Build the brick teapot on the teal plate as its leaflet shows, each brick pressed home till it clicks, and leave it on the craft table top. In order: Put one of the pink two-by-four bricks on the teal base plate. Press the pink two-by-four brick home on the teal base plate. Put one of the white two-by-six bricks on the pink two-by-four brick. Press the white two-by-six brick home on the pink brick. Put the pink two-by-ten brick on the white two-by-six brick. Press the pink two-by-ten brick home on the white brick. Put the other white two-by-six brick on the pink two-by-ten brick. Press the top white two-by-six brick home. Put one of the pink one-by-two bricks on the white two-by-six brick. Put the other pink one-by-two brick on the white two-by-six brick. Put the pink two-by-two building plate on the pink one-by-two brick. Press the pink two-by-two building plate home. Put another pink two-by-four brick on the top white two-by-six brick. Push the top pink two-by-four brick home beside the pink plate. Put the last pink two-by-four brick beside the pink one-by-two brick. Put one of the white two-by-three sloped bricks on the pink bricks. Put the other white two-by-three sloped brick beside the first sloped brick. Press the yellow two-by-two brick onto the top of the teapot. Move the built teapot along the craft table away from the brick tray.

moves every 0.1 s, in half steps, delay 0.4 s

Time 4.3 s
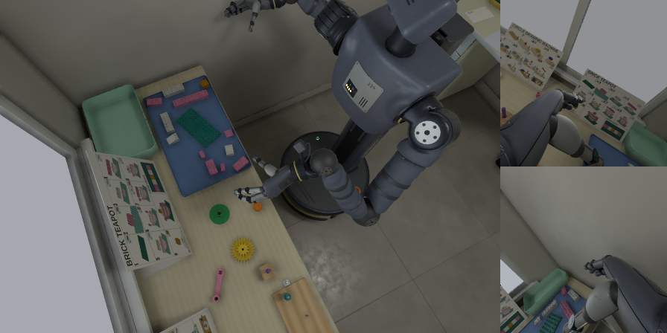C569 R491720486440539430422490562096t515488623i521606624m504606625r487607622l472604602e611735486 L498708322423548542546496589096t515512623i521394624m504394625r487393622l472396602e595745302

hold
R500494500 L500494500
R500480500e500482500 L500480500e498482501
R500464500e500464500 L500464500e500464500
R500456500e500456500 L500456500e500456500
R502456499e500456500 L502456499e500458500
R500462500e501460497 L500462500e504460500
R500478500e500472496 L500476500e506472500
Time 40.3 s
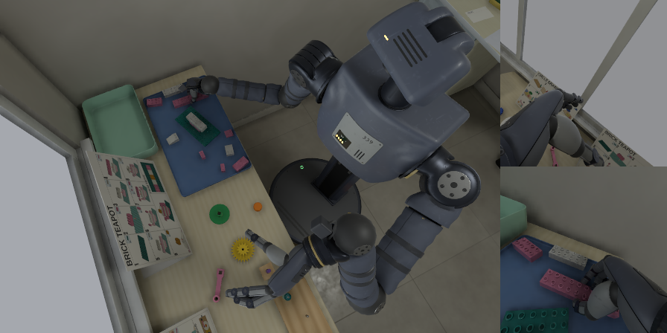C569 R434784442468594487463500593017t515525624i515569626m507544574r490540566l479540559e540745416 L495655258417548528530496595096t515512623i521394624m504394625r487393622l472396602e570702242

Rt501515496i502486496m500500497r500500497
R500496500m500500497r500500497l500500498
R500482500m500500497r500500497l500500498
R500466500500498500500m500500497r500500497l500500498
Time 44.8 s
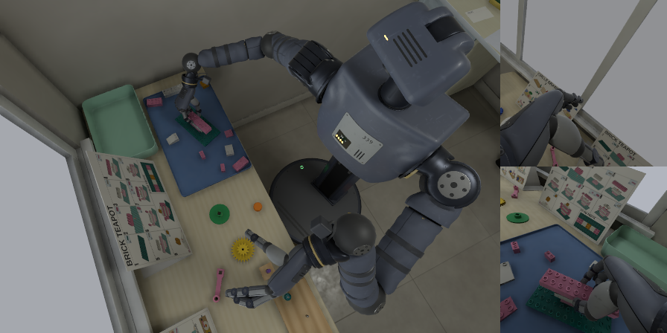C569 R443772409525594477430501428015t516526624i516567625m507545562r490542556l478542551e523716452 L495655258417548528530496595096t515512623i521394624m504394625r487393622l472396602e570702242

hold
R502502499
R503502501
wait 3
R500504500
hold
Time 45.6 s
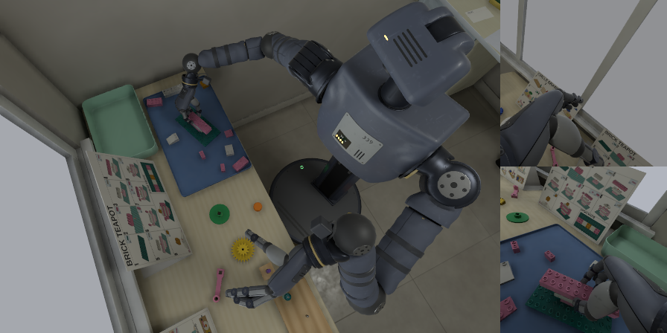C569 R443772409525594477430501428015t516526624i516567625m507545562r490542556l478542551e523717452 L495655258417548528530496595096t515512623i521394624m504394625r487393622l472396602e570702242

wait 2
R500502500t500508498i500493498
R500500500t500501500i500500501
Rt500498500i500501500
R500498500501500502500t500497500i500502500
R502484499504500505500t500496500i500503500
R501470497507500508500i500503500
R493472488509500512500t500497500m500499502r500499502l500499501
R484482480511500513500i500502500m500499506r500499504
R480496475513500512500t500498500i500502500l501498505
R480504475511500513500m500500506r500499506l501499503
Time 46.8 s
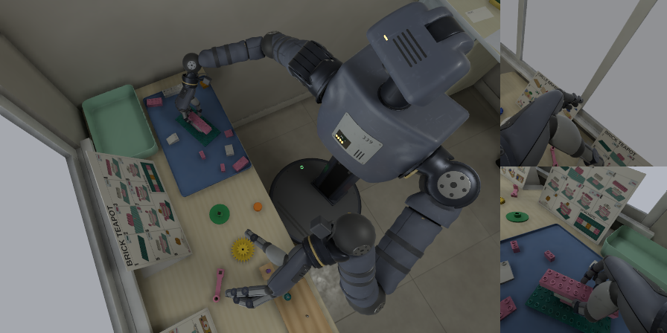C569 R443771409524595478430501428020t515523624i515570625m507545562r490542556l478542551e524716452 L494655258417548528530496595096t515512623i521394624m504394625r487393622l472396602e570702242

R488508485505500509500m500500506
R499512496501500504500r500500504l500500502
R501520502i500501500m500500503r500500502
R500526504r500500502
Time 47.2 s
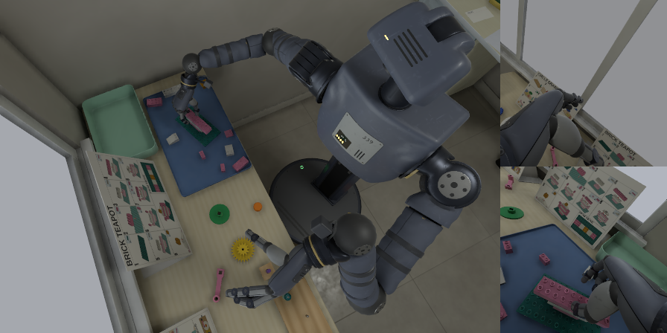C569 R440767405515598486430501428024t515520624i515573625m507544567r490541560l478540553e523714453 L495655258417548528530496595096t515512623i521394624m504394625r487393622l472396602e570702242

R500534506l500500502
R500544506t498501500
R500550506t497501501
R500550506l501500501
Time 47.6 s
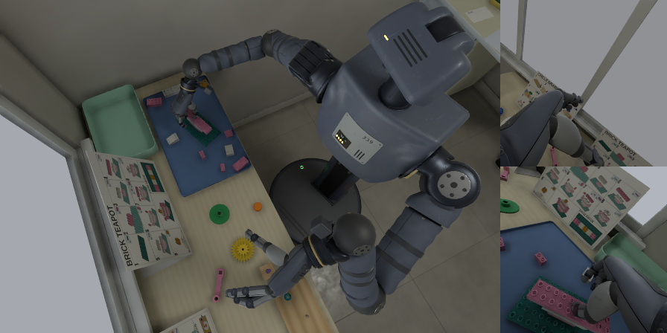C569 R438769404511599489430500428025t515519624i515574625m507544573r490540564l478540556e523715452 L495655258417548528530496595096t515512623i521394624m504394625r487393622l472396602e570702242

R505550507t495502501e509512495
Rt494502501
R505550507t493502501
hold
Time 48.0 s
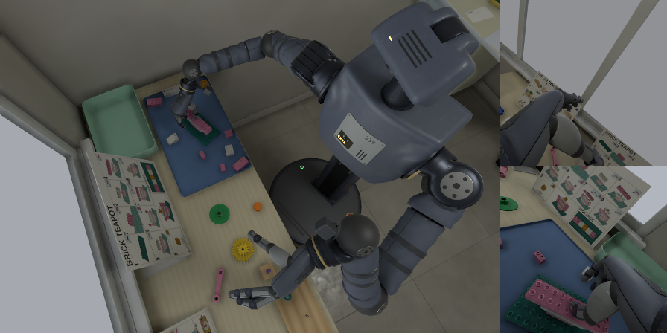C569 R438770404511599490430500428027t518518623i515575625m507544574r490540566l478539558e521716452 L496655258417547528530496595096t515512623i521394624m504394625r487393622l472396602e570702242

R505548507t492503501
R506534504t491503501
R505518502t491503501
R503504501t492502501
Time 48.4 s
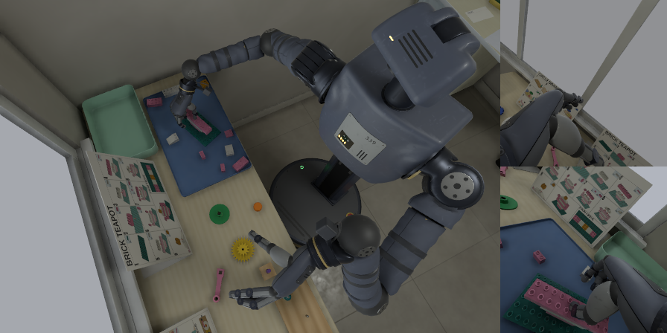C569 R438770404511599491430501428027t519518624i515575625m507544574r490540566l479539559e520714452 L496655258417547528530496595096t515512623i521394624m504394625r487393622l472396602e570702242

R503492501t492502501
R503478501
R502466499496504501500t501500500
R500468506497516499500t505498499
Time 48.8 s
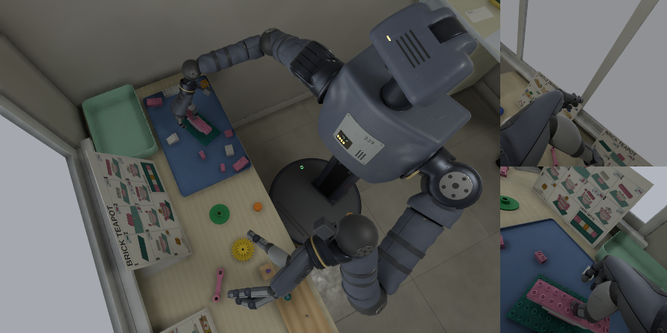C569 R438770404512599491430502428025t516519625i515575625m507544574r490540566l479539559e521714453 L495655258417548528530496595096t515512623i521394624m504394625r487393622l472396602e570702242

R496474517497528499500t506498499
R491482527495534498500
R489492534495536498500
R489500534495536498500l500500501
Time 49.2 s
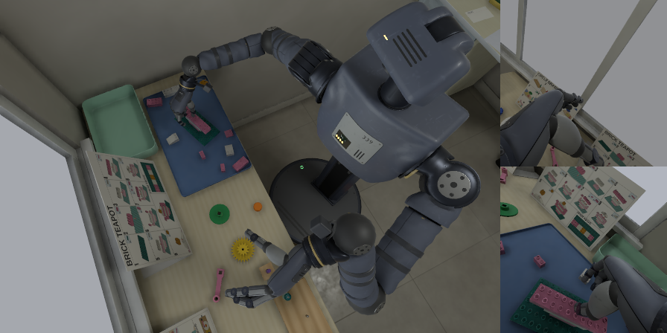C569 R438765404511599488428500430024t510521625i515575625m507544574r490540566l479539559e523713454 L495655258417548528530496595096t515512623i521394624m504394625r487393622l472396602e570702242

R489502534495536498500
R488506537495536498500
R488508537495536498500
R490510536495536498500
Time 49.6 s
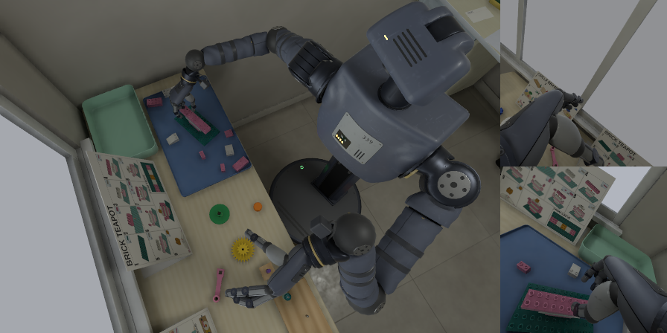C569 R436762410509598482413499451025t515519624i515575625m507544574r490540566l479539559e527714455 L494655258417548528530496595096t515512623i521394624m504394625r487393622l472396602e570702242

R489510534496536500500
R489510534496536500500
R489510534496534500500
R489510534496534500500
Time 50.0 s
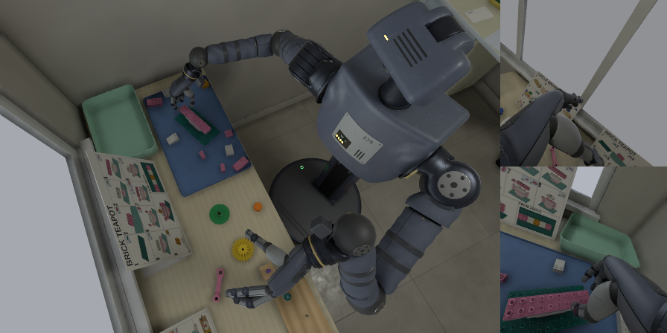C569 R434763418505597476403500477025t515519624i515575625m507544574r490540566l479539560e531716454 L494655258417548528530496595096t515512623i521394624m504394625r487393622l472396602e570702242

R489508534496536501500
R489508534496536501500
R491510533496536501500
R491512533494536502500
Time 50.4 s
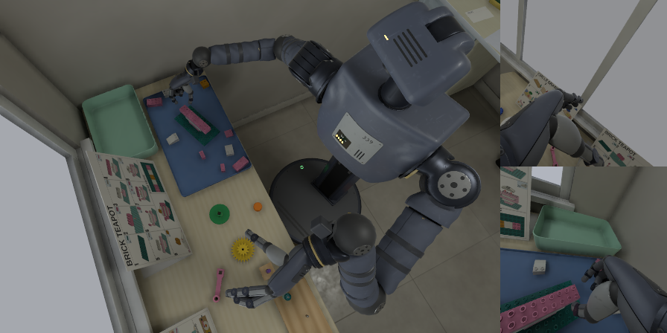C569 R431765425499596471400500504025t515519624i515575625m507544574r490540566l479539560e534720451 L495655258417548528530496595096t515512623i521394624m504394625r487393622l472396602e570702242

R489510534494536502500
R489508534496536501500
R491508533497536503500
R491510533497536503500
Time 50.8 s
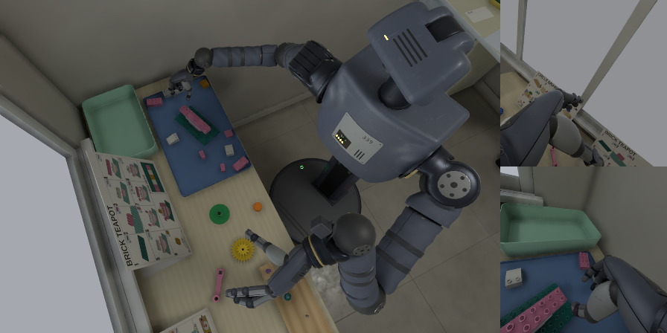C569 R428767433490595469405500532025t515519624i515575625m507544574r490540566l479539560e536725447 L495655258417548528530496595096t515512623i521394624m504394625r487393622l472396602e570702242

R491510533497536503500
R489510532497536503500e488520475
R490510531497534503500
R490510531497534503500
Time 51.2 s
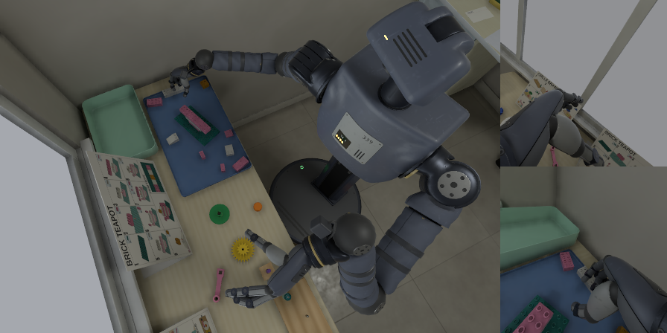C569 R425769440479593470418500557025t515519624i515575625m507544574r490540566l479539560e536730441 L494655258417548528530496595096t515512623i521394624m504394625r487393622l472396602e570702242

R490508531498536505500
R490508530498534505500
R491508527497530503500
R493506520499522503500
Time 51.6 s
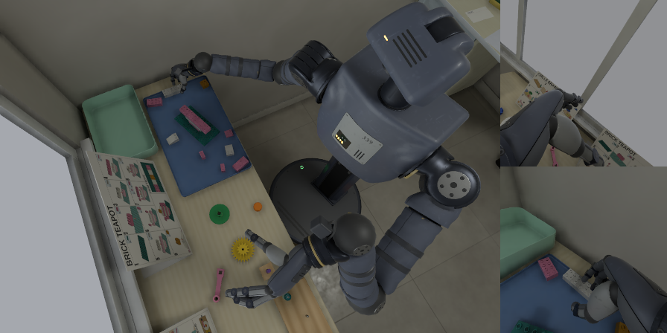C569 R423771448470592474436500577025t515519624i515575625m507544574r490540566l479539560e534735435 L494655258417548528530496595096t515512623i521394624m504394625r487393622l472396602e570702242

R496504512501516502500
R500502506
R501500502
hold
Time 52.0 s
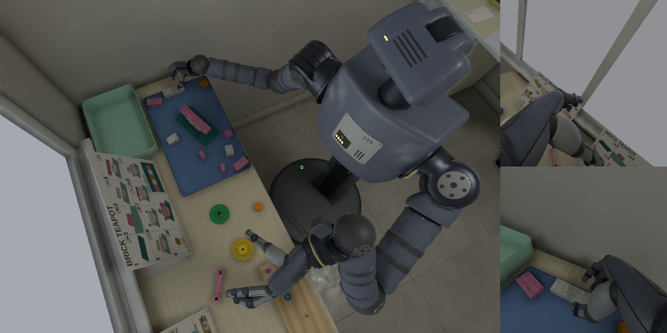C569 R420773454461590481456500590025t515519624i515575625m507544574r490540566l479539560e530739428 L494655258417548528530496595096t515512623i521394624m504394625r487393622l472396602e570702242

hold
R487508494
R474518488
R474532488
R482544492
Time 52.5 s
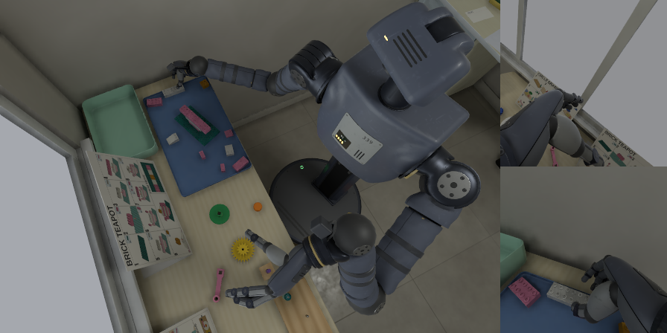C569 R420773456460590483461500592025t515519624i515575625m507544574r490540566l479539560e528740426 L495655258417548528530496595096t515512623i521394624m504394625r487393622l472396602e570702242

R492538495
R497524499t500504500i499497500
R500512500t500512500i500489500
Rt500512500i500489500
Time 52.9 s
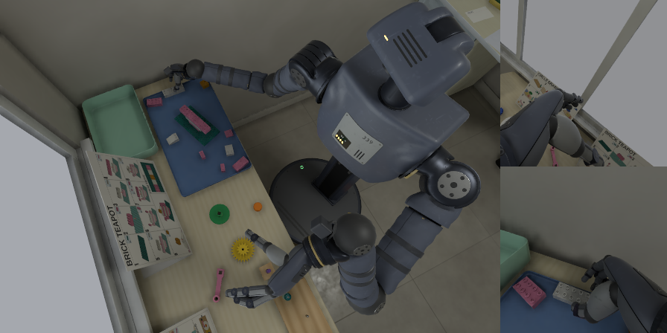C569 R416777454460590483460500592025t515519624i515575625m507544574r490540566l479539560e525740424 L494655258417548528530496595096t515512623i521394624m504394625r487393622l472396602e570702242

Rt500502500i500496500
Rt501505498i501494498m500500499r500500499l500500499
Rt501511496i502488496m500500497r500500497l500500497
Rt501515496i502485496l501500497
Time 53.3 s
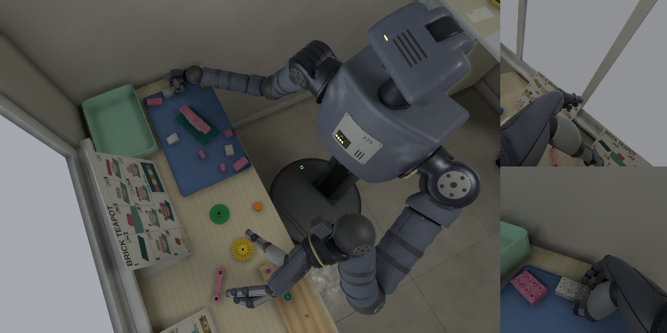C569 R414784453460590483460500592019t515524625i515571625m507544574r490540566l479539560e523740422 L495655258417548528530496595096t515512623i521394624m504394625r487393622l472396602e570702242

R500500500i502485496m500500497r500500497
Ri502484496m500500497r500500497l501501498
R502496499m500500497l500500498
R502482499m500500497r500500497l500500498
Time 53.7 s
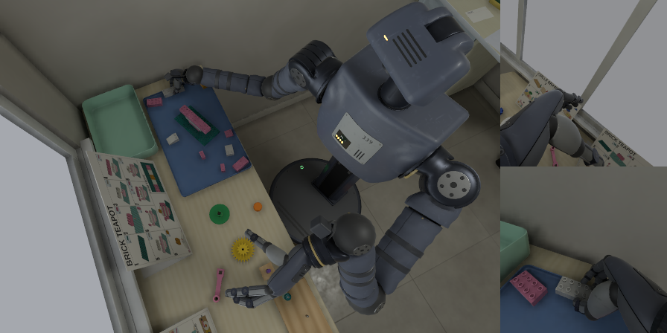C569 R414784454460590483460500592015t515527624i515569625m507544572r490540564l478539558e523740422 L494655258417548528530496595096t515512623i521394624m504394625r487393622l472396602e570702242

R502468499500498500500m500500497r500500497l500500498
R502460499500486500500e510486533
R503462497500472500500t502515496m500500497r500501498l500501498
R505464492500466500500
R508466486500464500500
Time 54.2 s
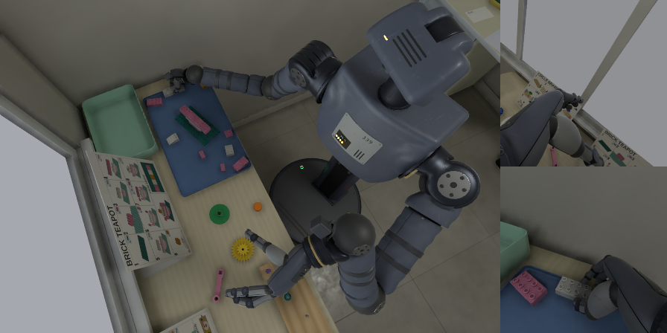C569 R415782453460590483460500592014t515527624i515568625m507544568r490540561l479540555e523740423 L494655258417548528530496595096t515512623i521394624m504394625r487393622l472396602e570702242

R512468481500462500500m500501498r500501499l500501498
R515472477500462500500
R516476475498464501500
R517478472498464501500r500501499
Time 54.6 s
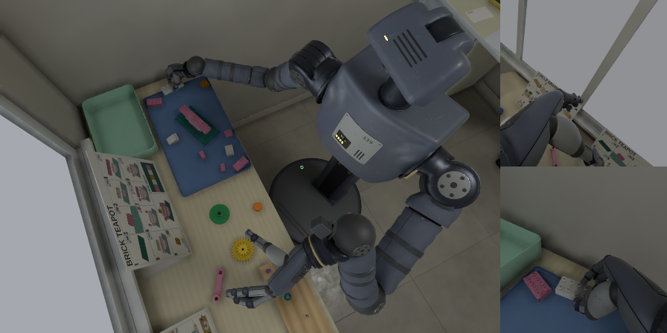C569 R415774452463590476445500584014t515527624i515568625m507544564r490540558l478541552e527737431 L495655258417548528530496595096t515512623i521394624m504394625r487393622l472396602e570702242

R519482471500464500500
R519486471500464500500
R517486470500464500500r499501499
R518488470498464501500
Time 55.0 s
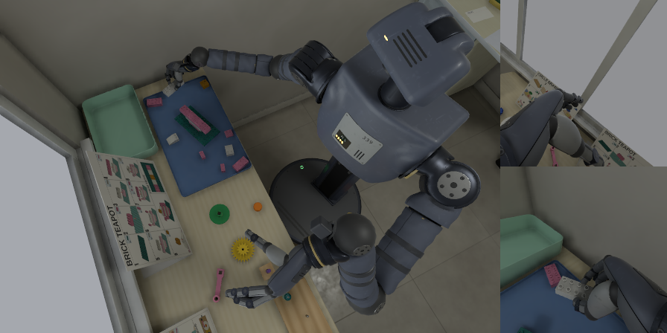C569 R419768447471590467424500565015t515527624i515568625m507545562r490541557l478542551e532731440 L495655258417548528530496595096t515512623i521394624m504394625r487393622l472396602e570702242

R518490470498464501500e505474526
R518490468500464500500
R520490467500464500500
R520492467500464500500
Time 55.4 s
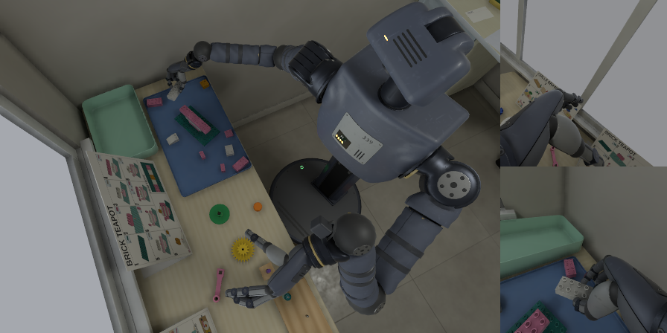C569 R423765441480590462411499545015t515527624i515568625m507545562r490542556l478542551e535726447 L495655258417548528530496595096t515512623i521394624m504394625r487393622l472396602e570702242

R520492467500464500500
R520492467498464501500
R520492467498464501500
R518494468500464500500
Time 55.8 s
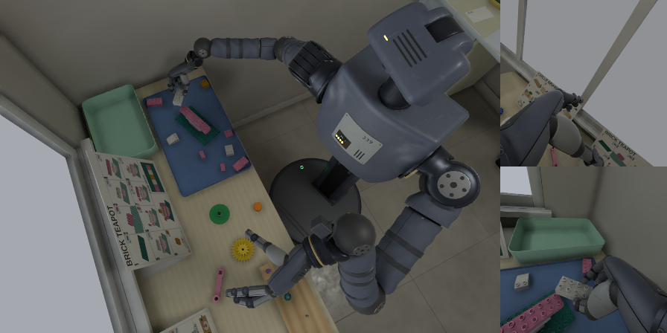C569 R428762433493590457401499515015t515527624i515568625m507545562r490543556l478542550e535721451 L495655258417548528530496595096t515512623i521394624m504394625r487393622l472396602e570702242

R517494466500464500500
R519494465500464500500
R519494465500464500500
R520496467500464500500
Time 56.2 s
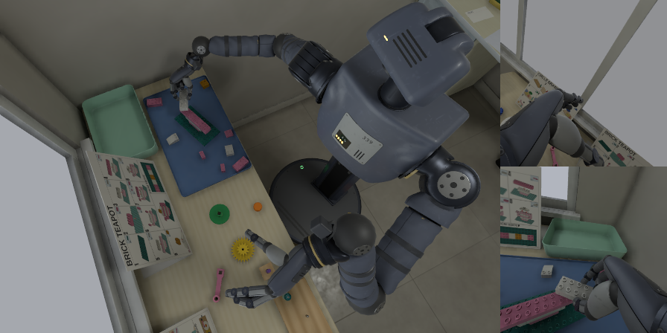C569 R433761426504590457401499487015t515527624i515568625m507545562r490543556l478542550e534719453 L494655258417548528530496595096t515512623i521394624m504394625r487393622l472396602e570702242

R520500467500464500500
R520506467500464500500
R515514471499466498500
R509522479499470498500
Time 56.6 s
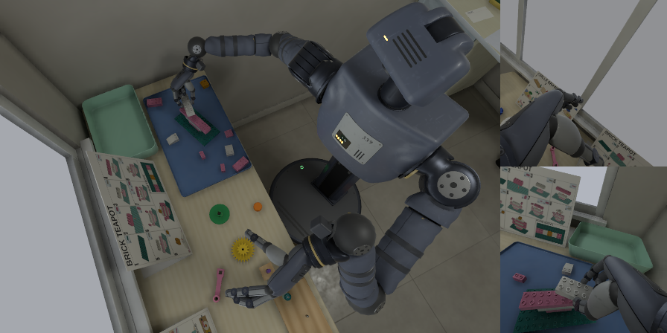C569 R437760419514590459407499464015t515527624i515568625m507545562r490543556l478542550e530718453 L494655258417548528530496595096t515512623i521394624m504394625r487393622l472396602e570702242

R505524490500480500500
R501520497500490500500
R502512499500496500500
hold
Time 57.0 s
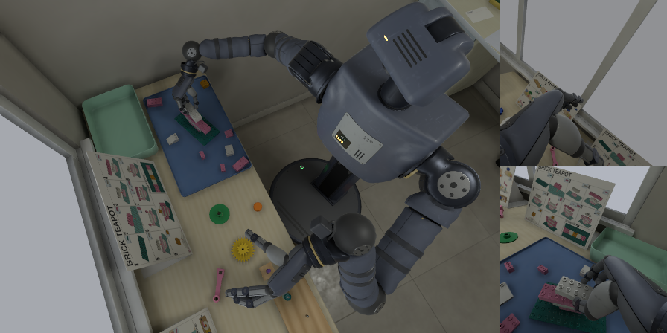C569 R442761411527590466422499437015t515527624i515568625m507545562r490543556l478542550e525717452 L495655258417548528530496595096t515512623i521394624m504394625r487393622l472396602e570702242

hold
hold
R500504500500498500500
R499506498
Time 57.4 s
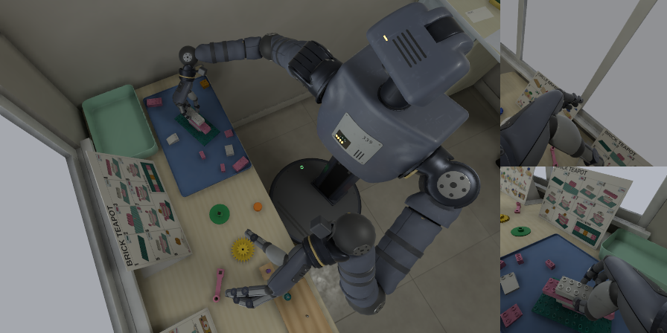C569 R443765410530590469429499429015t515527624i515568625m507545562r490543556l478542550e521717451 L494655258417548528530496595096t515512623i521394624m504394625r487393622l472396602e570702242

R499506498t500514496
R500506500
R500504500
R498502501
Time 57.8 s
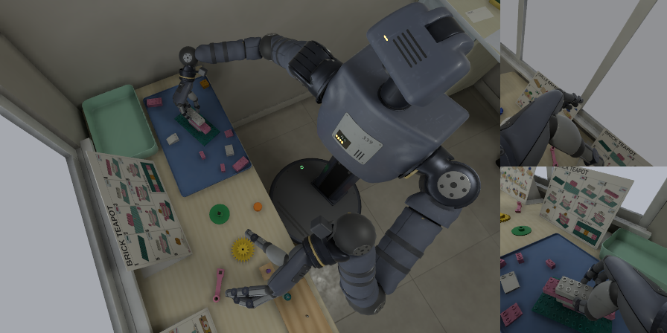C569 R443766410530590469430499429015t515527624i515568625m507545562r490543556l478542550e521717451 L495655258417548528530496595096t515512623i521394624m504394625r487393622l472396602e570702242

hold
R499500498
R501500497
R504502499
R503500501
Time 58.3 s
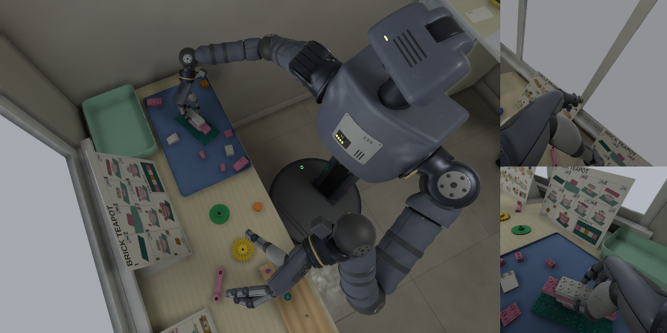C569 R442767410530590469430499429015t515527624i515568625m507545562r490543556l478542550e521718450 L495655258417548528530496595096t515512623i521394624m504394625r487393622l472396602e570702242

R503500503
R501502502
hold
hold
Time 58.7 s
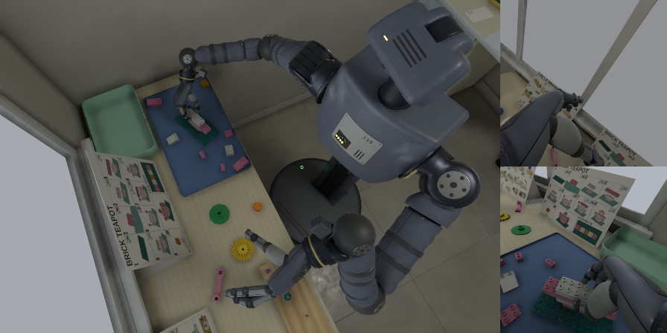C569 R443767410530590469430499429015t514527624i515568625m507545562r490543556l478542550e521718450 L494655258417548528530496595096t515512623i521394624m504394625r487393622l472396602e570702242

Rt501511497i502489497
R497500499t500504499i500496499
Rt500499500i500501500
R500496500t500498500i500502500
R502484499507500506500t500497500i500503500e509488512
R500472496511500513500t500496500i500504500e515482518
